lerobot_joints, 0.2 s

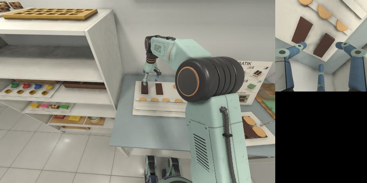R joints -18 32 63 -4 75 -75, 561 173 944, -1 0 -100, -6 100 0, 89, tips 0 -53 146, 45 26 146, -45 26 146. Torso joints 154. Base. Camera 59 216 1400, 64 5 -76, 8 -100 0
{"j1.pos": -17.5, "j2.pos": 31.8, "j3.pos": 62.6, "j4.pos": -3.5, "j5.pos": 75.3, "j6.pos": -75.5, "grip.pos": 62, "thumb_x.pos": 0.0, "thumb_y.pos": -52.6, "thumb_z.pos": 146.0, "index_x.pos": 45.1, "index_y.pos": 26.3, "index_z.pos": 146.2, "middle_x.pos": -45.3, "middle_y.pos": 26.2, "middle_z.pos": 146.4, "t1.pos": 153.8, "forward.pos": 0.0, "left.pos": 0.0, "turn_left.pos": 0.0}

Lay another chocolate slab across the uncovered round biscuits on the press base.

{"j1.pos": -19.8, "j2.pos": 38.2, "j3.pos": 56.7, "j4.pos": -3.6, "j5.pos": 74.5, "j6.pos": -72.9, "grip.pos": 63, "thumb_x.pos": 0.0, "thumb_y.pos": -52.8, "thumb_z.pos": 146.0, "index_x.pos": 45.4, "index_y.pos": 26.6, "index_z.pos": 146.2, "middle_x.pos": -45.6, "middle_y.pos": 26.5, "middle_z.pos": 146.4, "t1.pos": 153.8, "forward.pos": 0.0, "left.pos": -0.1, "turn_left.pos": 0.0}
